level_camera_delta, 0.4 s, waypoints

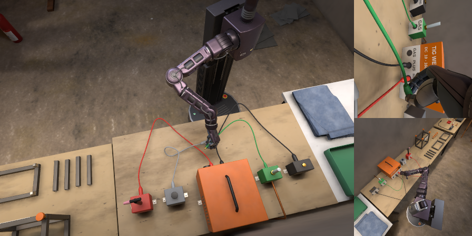R 139 1134 381, -46 81 -37, 72 9 -69, 9, tips 12 28 104, 19 51 105, 6 49 106, -8 34 48, -18 34 44. Base. Camera 2123, -3 90 44, 100 3 0

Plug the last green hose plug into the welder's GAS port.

R590520520511453522491t502516494i499492497m498491496r500500500l500501499
